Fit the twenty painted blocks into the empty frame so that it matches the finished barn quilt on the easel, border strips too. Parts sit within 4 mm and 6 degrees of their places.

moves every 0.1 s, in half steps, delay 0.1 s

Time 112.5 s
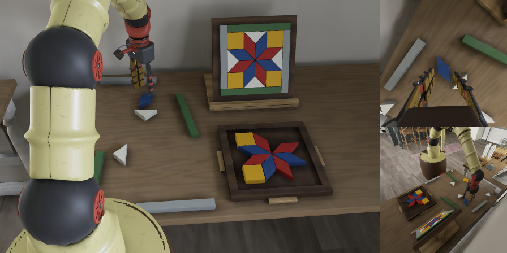C544 R457700508500600500567500426053e452567423

hold
hold
hold
R499512498
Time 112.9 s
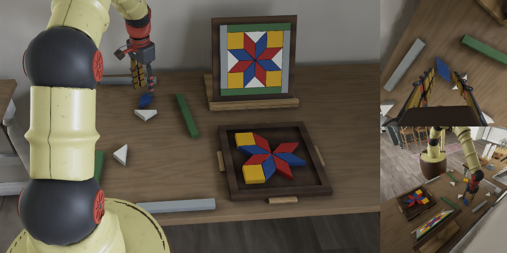C544 R458700508500600500567500426053e453567423

R498526501
R498536501
R498532501
R499524496
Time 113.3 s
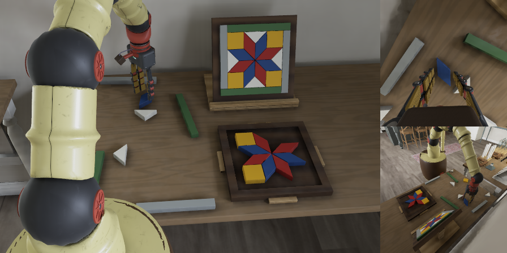C544 R457707508500600499567499426053e453571425

R500508497
hold
R500498497503500500479
hold
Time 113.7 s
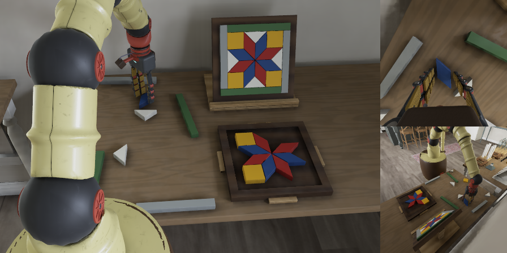C544 R457709508500600500567500426053e453573426

R500496497500500500500
hold
hold
hold
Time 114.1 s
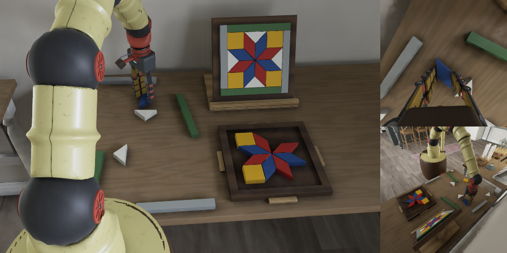C544 R457709508500600500567500426043e453573426

hold
hold
R500494497500500500492
R500482497
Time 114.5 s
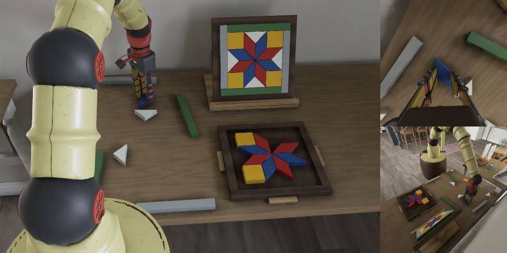C544 R457709508500600500567500426038e453573426

R500464497
R503448497
R511442491500500500504
R528452477
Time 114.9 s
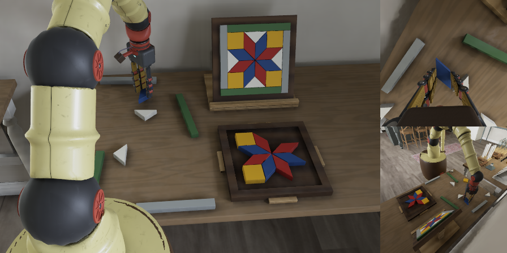C544 R458702508500600500567500426038e453569424

R545466464500498500500
R567482449
R582490439498498501500
R588496434498496501500
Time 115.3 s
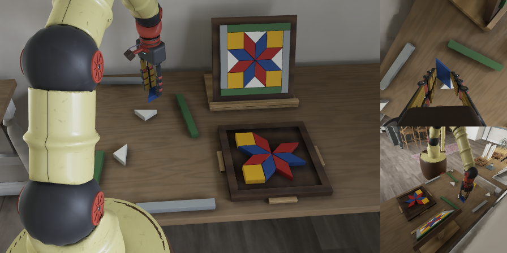C544 R469696499500600501568500427038e457561417

R591496434499496498500
R591498434499496498500
R591496437
R593498437499498498500
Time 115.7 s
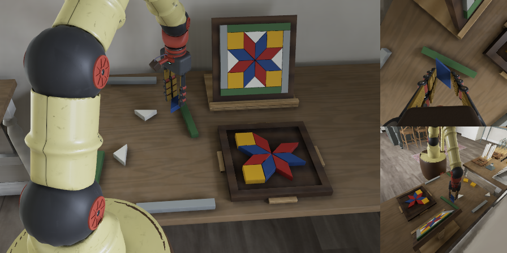C544 R486696487499600501570501429038e467556410

R595498439499496498500
R596496443
R595496446500498497500
R598496449500496497500
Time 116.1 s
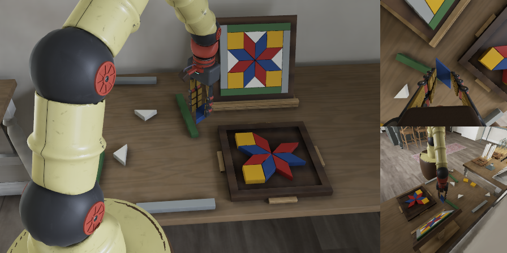C544 R510696473499600500572501430038e478554404

R599496451
R599496454499498498500
R600498455499498498500
R601500457499496498500
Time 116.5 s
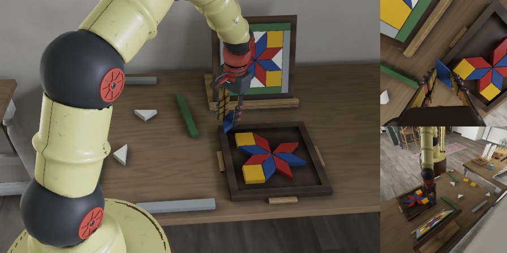C544 R532696463499600500573501432038e488554399

R601502460
R598506462500498497500
R592506464500496497500
R576504470
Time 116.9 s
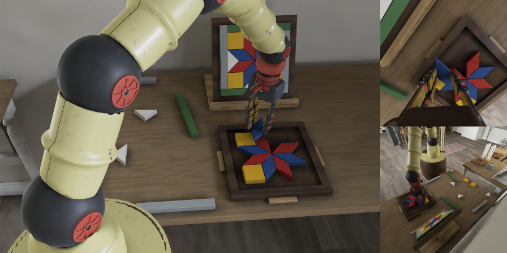C544 R554698455499600500575501434038e500558395

R558502479
R533500486
R513498494
hold
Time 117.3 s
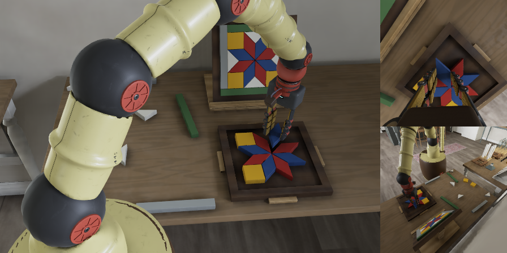C544 R564699451500600500576500434038e507562393

hold
R497496497
hold
hold
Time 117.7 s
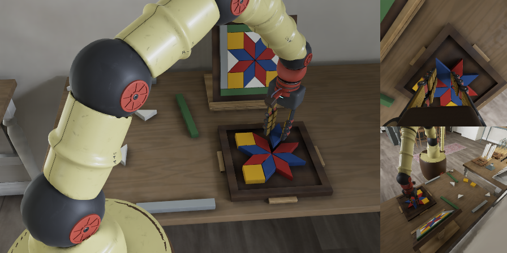C544 R565699451500600500575500434038e507562393

hold
R499496498
hold
R496496498
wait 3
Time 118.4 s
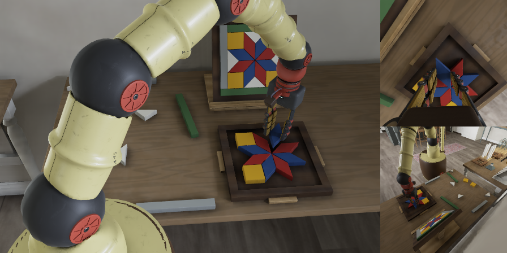C544 R565699451500600500575500434038e507562393

R499496498
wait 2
R497500497500498500500
R497506497
R499512496
R500514497
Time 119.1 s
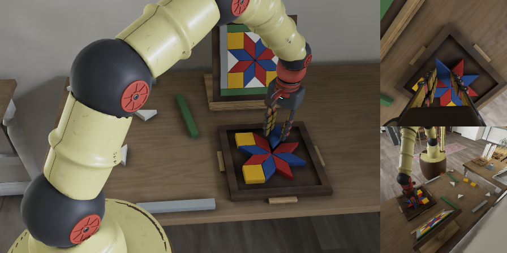C544 R564700451500600500576500435038e508563393

R497514497
R496510495
R495504491
R494498489
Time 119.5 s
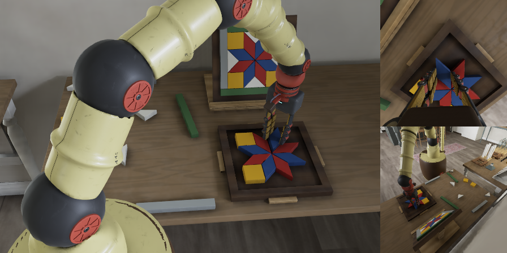C544 R564704451500600500576500435038e508564394

R495498491
R495498494500500500510
R497498497500500500506
hold
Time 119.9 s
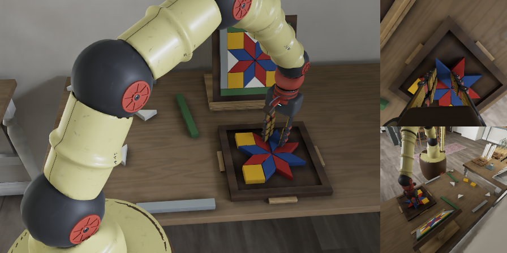C544 R564704449500600500576500435038e508564394

hold
hold
hold
hold
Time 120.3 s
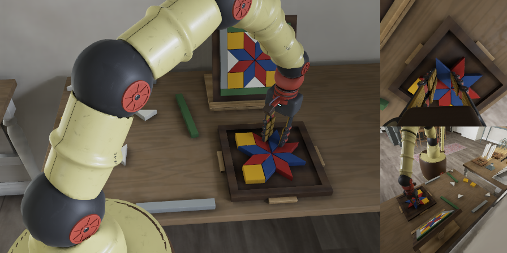C544 R564704449500600500576500435039e508564394

hold
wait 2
R497490497
R496482498
R486474501500504500500
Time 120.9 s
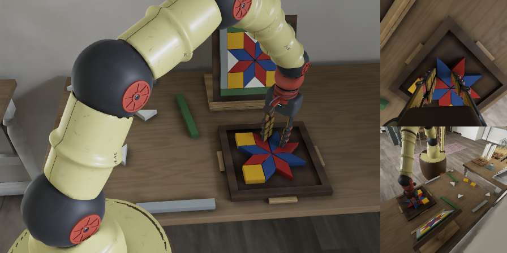C544 R564704449500600500576500435044e508564393

R471472508500508500509
R445478518500512500500
R422484524500518500500
R406490530500522500500
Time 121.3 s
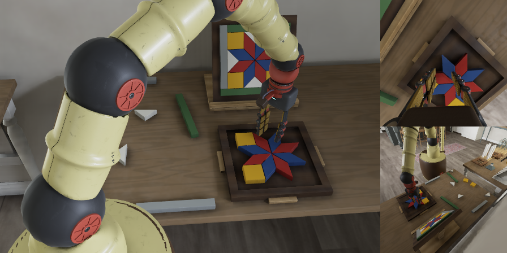C544 R558699452500600500572500431044e504560393

R401494534500522500500
R398496533500522500500
R400496532501524502500
R400496532500524503500
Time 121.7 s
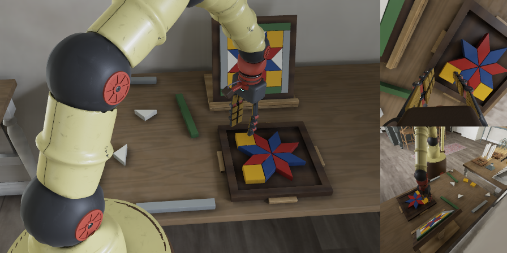C544 R537698459501600500560499420053e493555397

R400496532500522503500
R398498533501522502500
R398496533501522502500
R398496533501522502500
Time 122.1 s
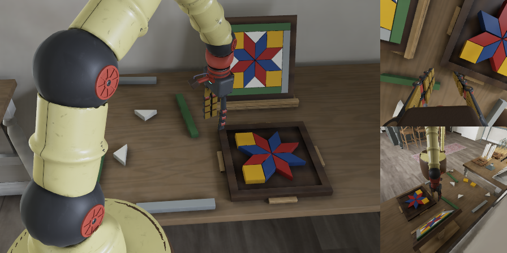C544 R518699465500600500547499412053e482553401

R398496533501522502500
R398498533501522502500
R398496533501522502500
R400498532500524500500
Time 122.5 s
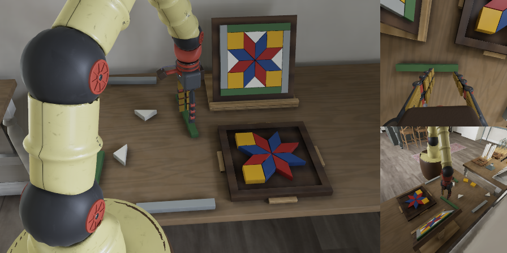C544 R494699474501600500530500405053e471553404

R401500534500524500500
R403502532500522503500
R409502530500520503500
R425500525501518502500
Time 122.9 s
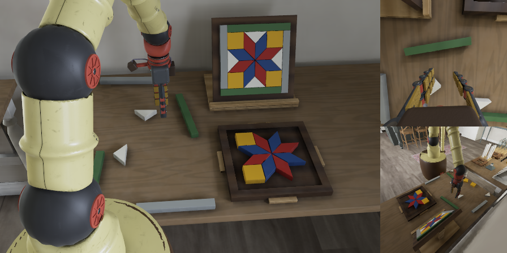C544 R475699480501600500514499401053e460554409

R444500517501516502500
R468500508501510502500
R487498503501504502500
hold
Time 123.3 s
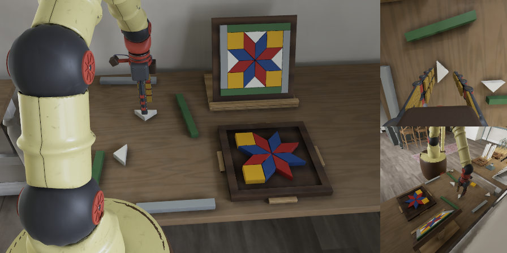C544 R459700486501600499501499400053e453556411

hold
hold
R499498498
hold
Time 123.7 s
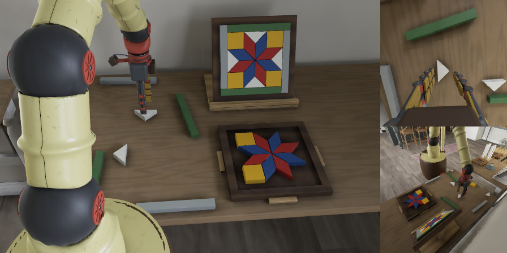C544 R459700486500600500501500400053e453556411

hold
R502496499
hold
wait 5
R499512498
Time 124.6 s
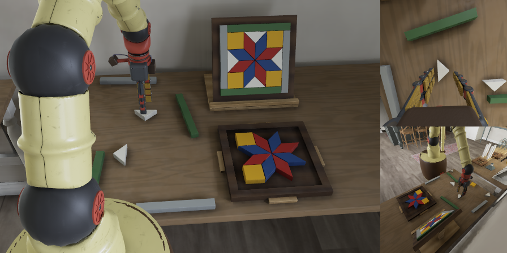C544 R459700486500600500501500400053e453556412

R497526500
R497536500500502500500
R498532501
R499522498
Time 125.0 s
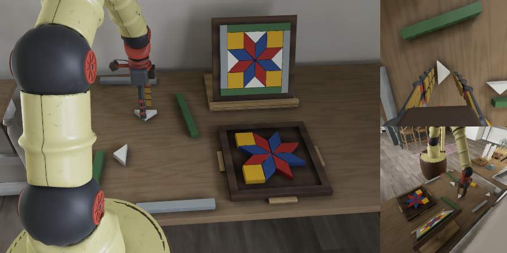C544 R459705486500600500500500400053e453559414

R500508497
R500500497
hold
R500496500500500500479
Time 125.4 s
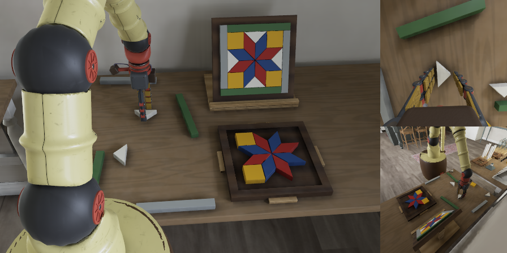C544 R459709486500600500500500400053e453561415

hold
hold
R500498497
hold
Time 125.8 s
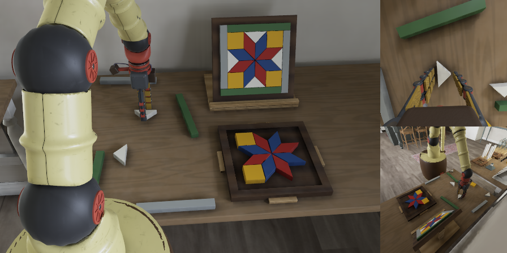C544 R458709487500600500500500400052e453561416

R500496497
hold
hold
R500494497500500500493
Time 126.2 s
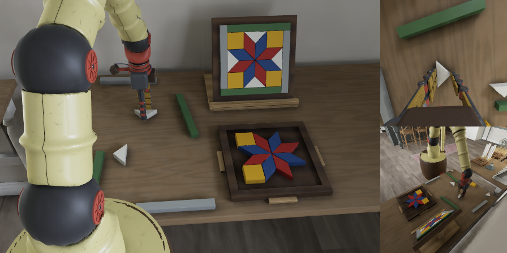C544 R458709486500600500500500400038e453561415

R500480497500500500504
R502464499
R503450497
R511446494
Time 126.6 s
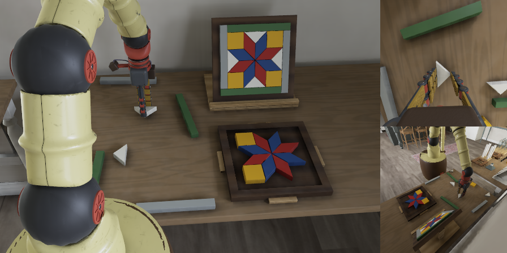C544 R459704486500600500500500400038e453559414

R530454489500498500500
R553468483
R578482476
R593492472500498500500
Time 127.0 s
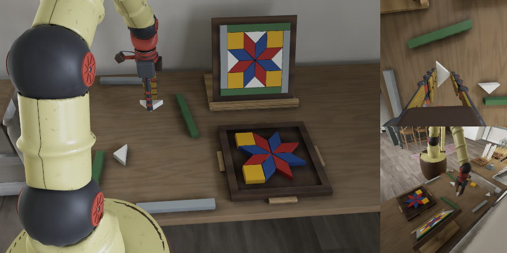C544 R467696484500600500501500400038e456553409

R599496469
R601498470
R600498468500498497500
R600498468
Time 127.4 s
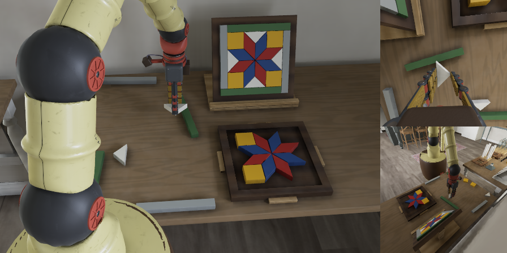C544 R488696478499600500502500400038e467552406

R600496468500498500500
R600496468500498500500
R600496468
R599496469500498497500
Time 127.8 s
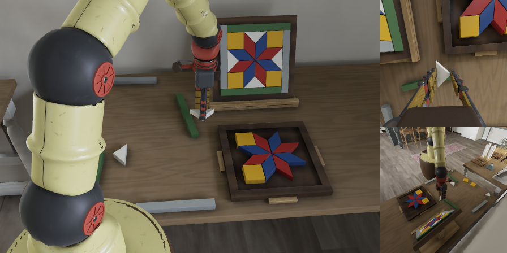C544 R510696471499600500504500400038e478553402

R599496469
R597498468500498497500
R599500469
R599502469499496498500
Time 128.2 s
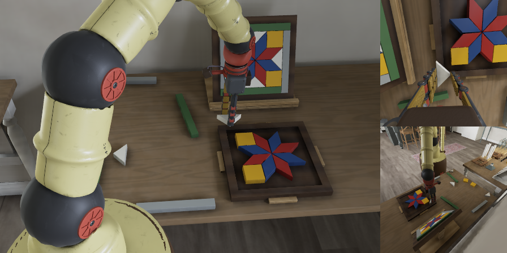C544 R532696465499600501505501400038e489555399

R594506470
R587508471
R574504477
R555500482500498497500
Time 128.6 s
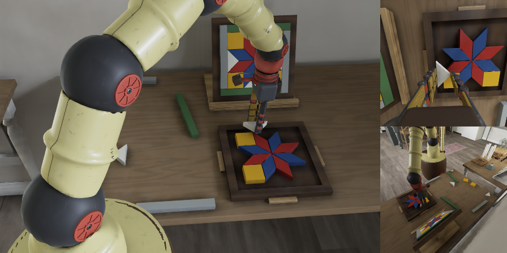C544 R552698459499600500506500400038e500560397

R530500489
R512500493
R503496497502500499500
hold
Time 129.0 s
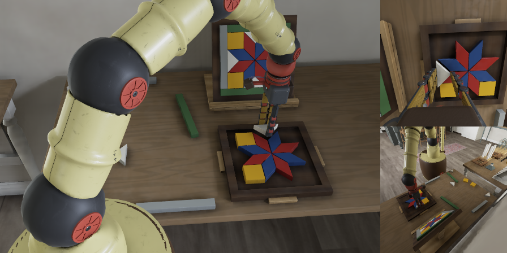C544 R559699457500600500507500400038e504562396

hold
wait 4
R496496498
hold
R496496498
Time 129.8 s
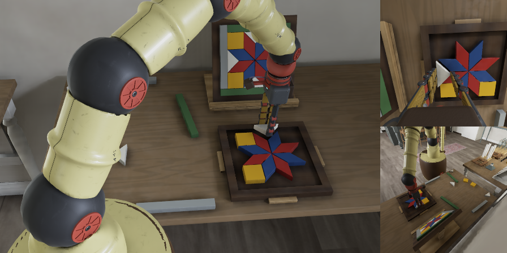C544 R559699457500600500507500400038e504562396

hold
hold
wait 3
R497500497
R497506497
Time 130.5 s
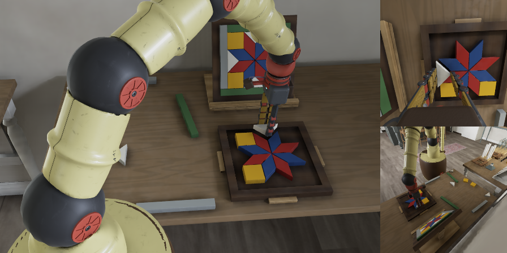C544 R558699457500600500507500400038e504562396

R499512496
R499514496
R497512497
R497508497
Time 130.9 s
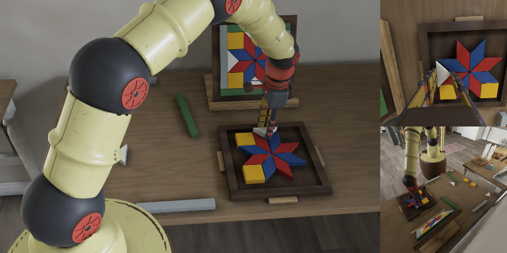C544 R558702457500600500507500400038e505564397

R497504497
R498500494
R498498494
R499498496500500500510
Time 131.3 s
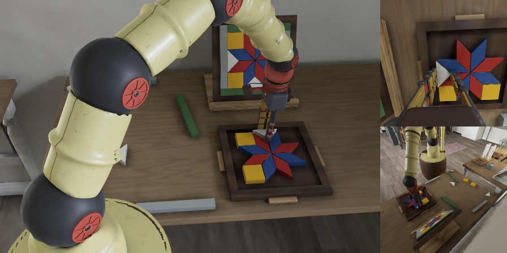C544 R558704457500600500507500400038e505564397

R497498497500500500506
hold
hold
hold
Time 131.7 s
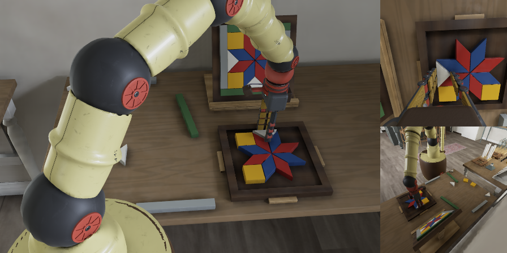C544 R558704456500600500507500400038e505565397

hold
hold
hold
R499490498
R496482498
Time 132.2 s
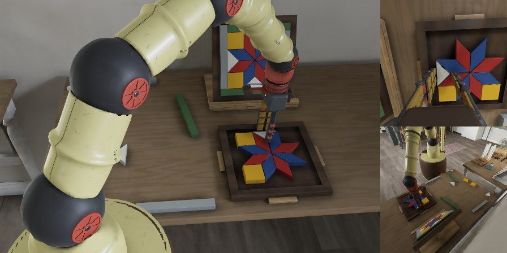C544 R558704456500600500507500400044e505564397

R484474500
R467472501500498500526
R440476505
R417484508500496500500
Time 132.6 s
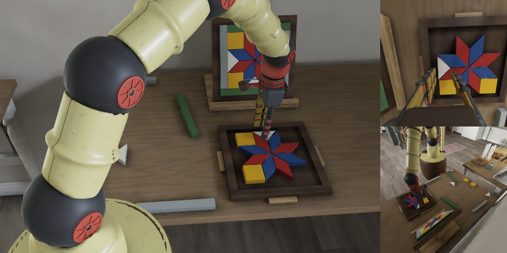C544 R555700457500600501508501400044e503561396

R399490512500496500500
R392494513500496500500
R389496512498496501500
R388498511498496501500
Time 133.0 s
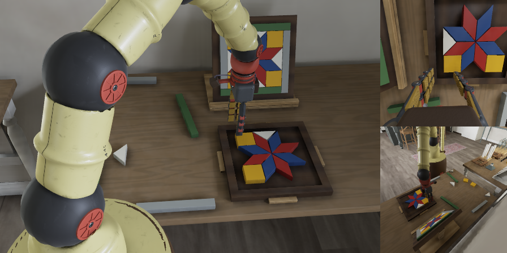C544 R532698460501600500511500401060e492555397

R389498512501496502500
R389496512501496502500
R389496510
R389496512500496503500
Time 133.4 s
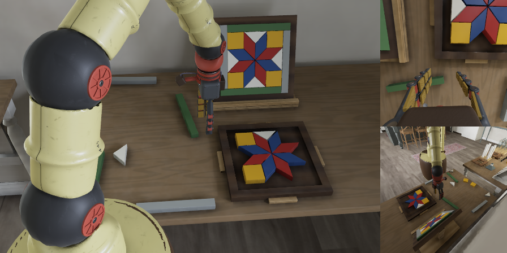C544 R508698463501600500514500401070e479551398

R389496512
R389496512501496502500
R389498512501496502500
R389498512498496501500
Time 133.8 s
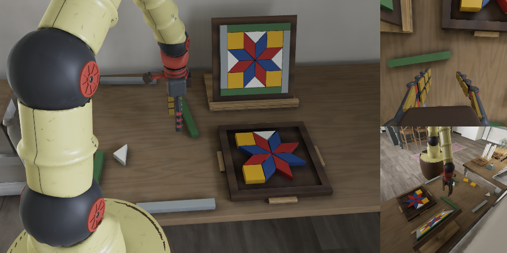C544 R487698465501600500516500401070e467548399

R389496512498496501500
R389496512501496502500
R391496511501496502500
R391496511500496503500
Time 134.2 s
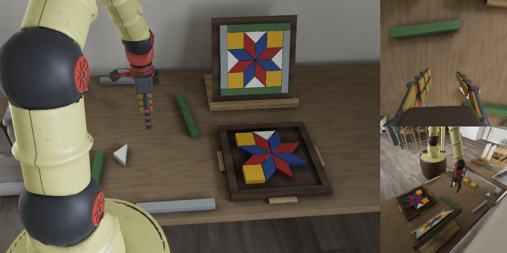C544 R463698468501600500519500402070e455548401

R390496514500496503500
R390496514500496503500
R390498514501496502500
R392498513501496502500
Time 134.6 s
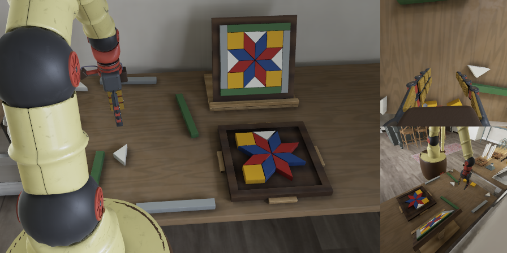C544 R437698471501600500522499403070e443548403

R392500513500496503500
R393500514500496503500
R396502514501496502500
R402502512501496502500
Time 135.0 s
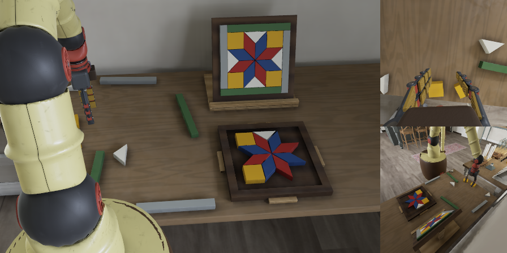C544 R413699474501600500525499403070e431551405

R421502507
R442500508501498504500
R468498505
R487496503
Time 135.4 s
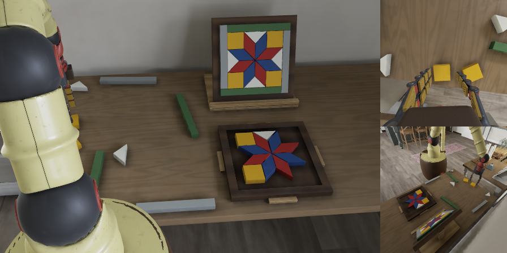C544 R397700476501600500527500404070e422555406

R496498498
hold
hold
hold
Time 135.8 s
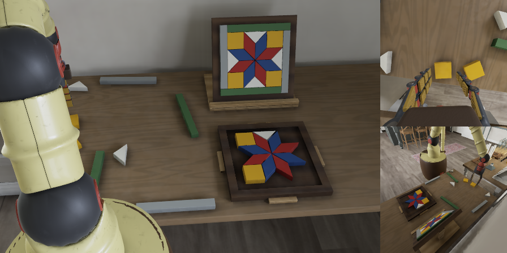C544 R396700476500600500527500404070e421555407

hold
hold
hold
R507496499
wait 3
